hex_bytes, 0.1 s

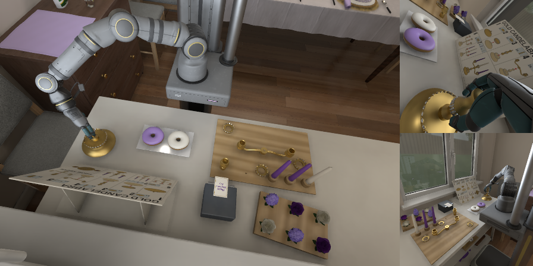R -406 709 427, 0 100 0, 62 0 -78, 43, tips 13 12 104, 17 67 105, 4 67 105. Base. Camera 1597, 4 86 52, 100 -5 0

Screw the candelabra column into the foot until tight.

7FF7FF805800800800785800800800800800800800800800800800800
